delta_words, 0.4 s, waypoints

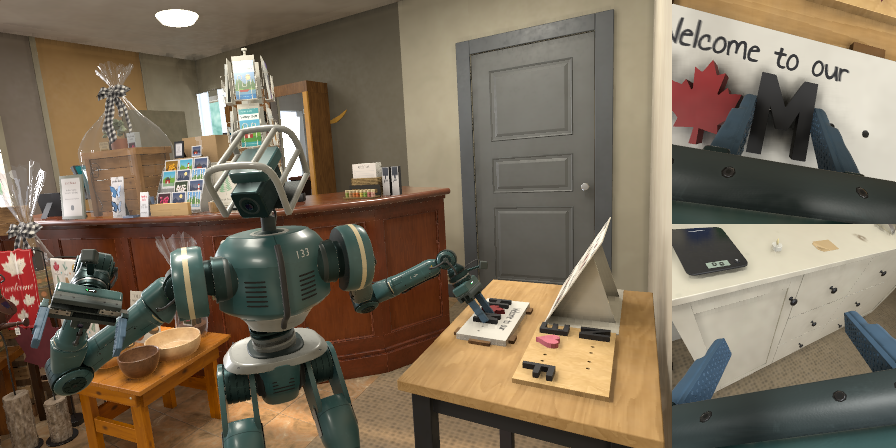R -456 276 709, 26 44 -86, -80 -40 -45, 110. L 423 535 1328, 48 82 -32, -56 0 -83, 52. Base. Camera 570, -1 16 99, 100 9 0

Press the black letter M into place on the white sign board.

R up 1 L up 4 tipaway 0 close 14 B500500500
